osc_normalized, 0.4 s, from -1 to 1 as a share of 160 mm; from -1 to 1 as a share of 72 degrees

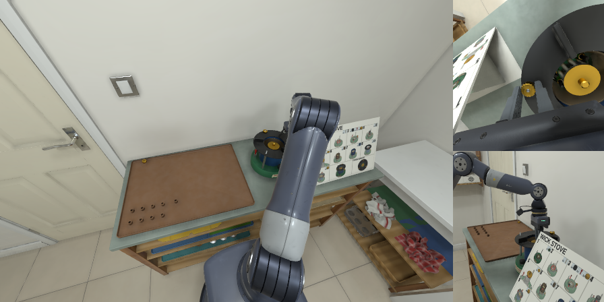R 522 -369 188, -6 -13 -99, 20 97 -14, 25. Base. Head -16 45. Camera 19 131 747, 68 -19 -71, -27 -96 0

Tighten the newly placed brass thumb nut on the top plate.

[0.000, 0.000, 0.000, -0.007, -0.014, -0.103, 1.00, 0.000, 0.000, 0.000, 0.000, 0.000]
